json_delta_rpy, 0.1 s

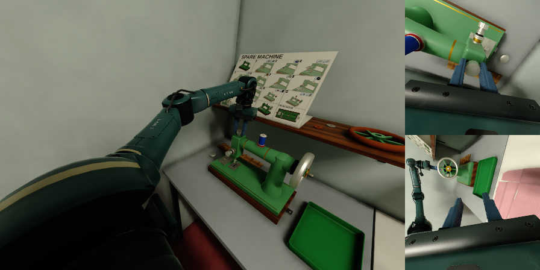R 502 -362 1031, 26 90 -35, 40 -44 -80, 39. L 582 383 1064, -2 -1 -100, -17 99 0, 27. Base. Head 50 29. Camera 88 69 1356, 57 67 -48, 76 -65 0

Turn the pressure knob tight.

{"left": {"position": {"x": 1.2, "y": 1.7, "z": 0.0}, "rotation": {"roll": -0.3, "pitch": -0.4, "yaw": 10.0}, "grip": 0.38}}
